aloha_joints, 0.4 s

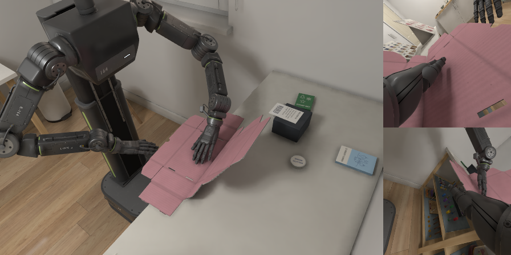R joints -20 54 -41 127 17 -29 5, 247 -124 758, 9 11 -99, 59 80 14, 25, tips 47 87 63, 22 120 82, 4 129 85, -15 122 82, -34 103 71. L joints 48 31 -76 80 88 -44 -51, 486 42 784, 3 -8 -100, -13 99 -8, 24, tips 46 -87 62, 26 -118 83, 8 -129 85, -11 -119 84, -33 -103 71. Torso joints 756. Base. Camera 954 -533 1665, -48 52 -71, 79 61 -9
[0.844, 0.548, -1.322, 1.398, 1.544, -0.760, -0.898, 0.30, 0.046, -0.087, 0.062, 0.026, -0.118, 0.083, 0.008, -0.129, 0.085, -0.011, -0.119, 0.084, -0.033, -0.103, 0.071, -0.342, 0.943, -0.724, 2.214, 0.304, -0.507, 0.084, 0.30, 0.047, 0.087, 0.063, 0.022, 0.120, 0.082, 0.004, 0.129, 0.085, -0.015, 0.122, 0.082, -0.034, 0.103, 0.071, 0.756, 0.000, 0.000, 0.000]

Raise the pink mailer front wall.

[0.869, 0.514, -1.352, 1.342, 1.503, -0.789, -0.845, 0.09, 0.047, -0.087, 0.062, 0.023, -0.108, 0.092, 0.003, -0.108, 0.103, -0.015, -0.111, 0.092, -0.033, -0.103, 0.071, -0.151, 0.919, -0.794, 2.133, 0.445, -0.536, 0.035, 0.30, 0.047, 0.087, 0.062, 0.022, 0.120, 0.082, 0.004, 0.129, 0.085, -0.015, 0.121, 0.082, -0.034, 0.104, 0.071, 0.755, 0.000, 0.000, 0.000]
